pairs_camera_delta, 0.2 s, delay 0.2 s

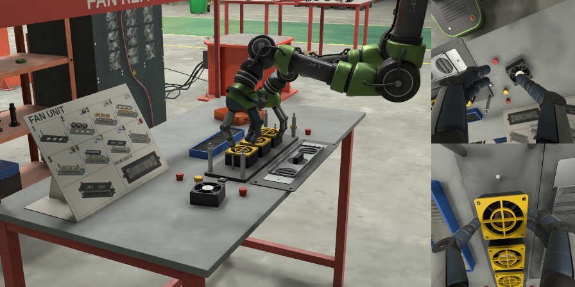R 182 -46 1945, 2 95 32, 88 14 -45, 76, tips 0 -47 145, 12 46 146, -12 46 146. L 69 -10 1481, 2 95 32, -80 21 -57, 44, tips 0 31 145, 12 -30 146, -12 -30 146. Base. Camera 647, -1 -95 -32

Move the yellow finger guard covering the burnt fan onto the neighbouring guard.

R: position x=+0 y=-9 z=-3 grip=-16 thumb thumb_x=+0 thumb_y=+12 thumb_z=-1 index index_x=+0 index_y=-10 index_z=+0 middle middle_x=+0 middle_y=-11 middle_z=+0 | L: position x=+0 y=+0 z=+0 grip=+1 thumb thumb_x=+0 thumb_y=+1 thumb_z=+0 index index_x=+0 index_y=+0 index_z=+0 middle middle_x=+0 middle_y=+1 middle_z=-1 | base forward=+0 left=+0 turn_left=+0.0
